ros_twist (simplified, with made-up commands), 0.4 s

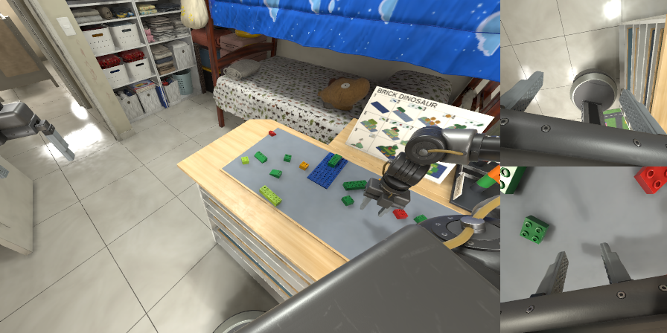R 259 -575 67, 0 0 -100, -82 -58 0, 47. L 593 257 359, 0 0 -100, 0 -100 0, 110. Base. Head -26 46. Camera 124 -35 652, 63 -30 -72, -44 -90 0

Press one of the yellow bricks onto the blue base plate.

right_twist: {linear: {x: -0.002, y: 0.000, z: 0.000}, angular: {x: 0.00, y: 0.00, z: 0.00}}
right_gripper: {position: 0.047}
left_twist: {linear: {x: 0.000, y: 0.000, z: 0.000}, angular: {x: 0.00, y: 0.00, z: 0.00}}
left_gripper: {position: 0.110}
cmd_vel: {linear: {x: 0.000, y: 0.000}, angular: {z: -0.514}}
head: {pan: 0.00, tilt: 0.00}
